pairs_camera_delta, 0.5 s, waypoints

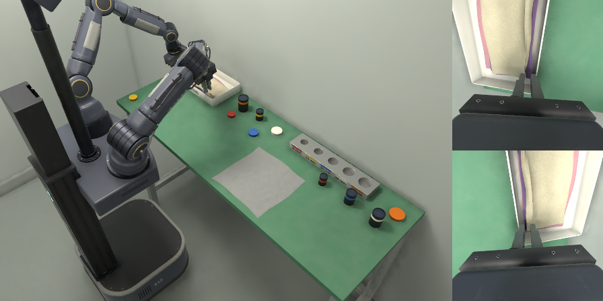R -85 -283 1790, 15 60 78, 72 -61 33, 11. L -216 -381 1890, 14 61 78, -72 61 -35, 12. Base. Camera 2002, -2 -70 -72

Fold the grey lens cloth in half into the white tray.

R: position x=-15 y=-24 z=-59 rotation rx=-5.3 ry=-3.6 rz=+4.2 | L: position x=-14 y=-25 z=-59 rotation rx=-5.0 ry=-3.7 rz=+4.3 | base forward=+0 left=+0 turn_left=+0.0
